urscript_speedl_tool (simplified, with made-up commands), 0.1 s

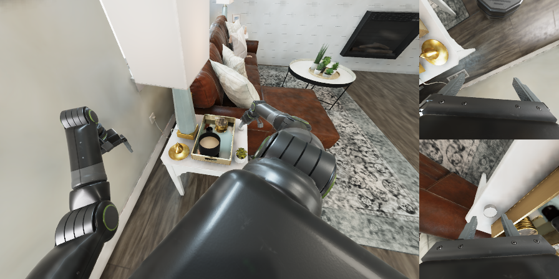R 238 662 704, -16 94 30, -88 1 -48, 54. L -380 482 312, 0 100 0, -66 0 -75, 110. Camera 1354, 0 76 65, 100 0 0

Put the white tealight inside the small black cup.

right: speedl(in_tool([0.000, 0.000, 0.000, 0.00, 0.00, 0.00]), a=5)
right: rq_move(129)
left: speedl(in_tool([0.000, 0.000, 0.000, 0.00, 0.00, 0.00]), a=5)
left: rq_move(0)
